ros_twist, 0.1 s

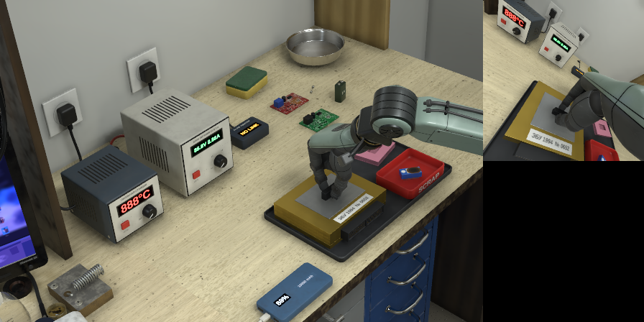R 422 350 65, 4 1 -100, 98 17 4, 3, tips 19 40 149, 21 70 151, 8 54 76, -14 51 67. Camera -588 1013 1027, 73 -35 -59, -48 -88 -7

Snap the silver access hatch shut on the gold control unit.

twist: {linear: {x: 0.000, y: -0.002, z: 0.067}, angular: {x: 0.00, y: 0.00, z: 0.00}}
gripper: {position: 0.007}
thumb: {thumb_x: -0.007, thumb_y: -0.046, thumb_z: -0.011}
index: {index_x: -0.009, index_y: 0.043, index_z: -0.011}
middle: {middle_x: 0.000, middle_y: 0.000, middle_z: 0.011}
ring: {ring_x: 0.000, ring_y: 0.000, ring_z: 0.011}
